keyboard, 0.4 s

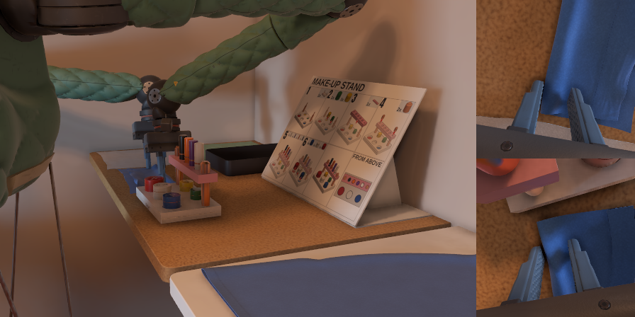R -165 339 1265, 8 97 -24, -94 0 -35, 29. L -230 339 1443, 8 97 -25, -94 -1 -34, 29. Base. Camera 354, 0 22 98, 100 0 0

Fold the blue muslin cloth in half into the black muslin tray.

R> x5 L> x8
